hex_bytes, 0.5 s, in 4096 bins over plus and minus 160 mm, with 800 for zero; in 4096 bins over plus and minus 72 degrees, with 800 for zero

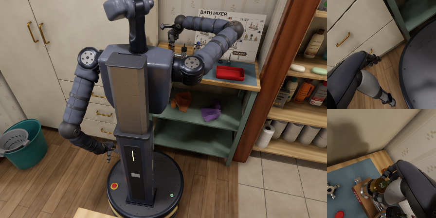R 60 697 1347, 0 100 0, -28 0 96, 21, tips 16 23 124, 15 72 125, 6 44 64, -10 41 57, -21 41 52. L -334 1264 902, 0 100 0, -16 0 -99, 96, tips 15 12 123, 21 -106 124, 4 -106 125, -13 -107 122, -28 -104 102. Base. Camera 1673, 1 68 73, 100 -1 0

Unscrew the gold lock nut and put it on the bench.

7FF7FE7FE8047FF33FEE77EF7C980D7F883880D80080E7EF80280D7F5800800800800800800800800800000800800800800800800800800800800800800800800800800800800
